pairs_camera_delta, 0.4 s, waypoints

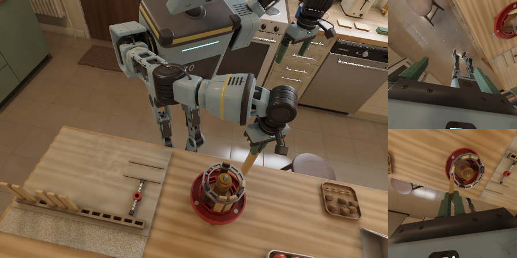R 195 65 730, -9 60 79, -94 21 -27, 9. L 363 -275 874, -9 61 79, -86 35 -37, 110. Base. Camera 986, 9 -61 -79

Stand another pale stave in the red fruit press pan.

R: position x=-12 y=+72 z=+92 rotation rx=+0.0 ry=+0.0 rz=+0.0 grip=-9 | L: position x=+0 y=+0 z=+0 | base forward=+0 left=+0 turn_left=+0.0
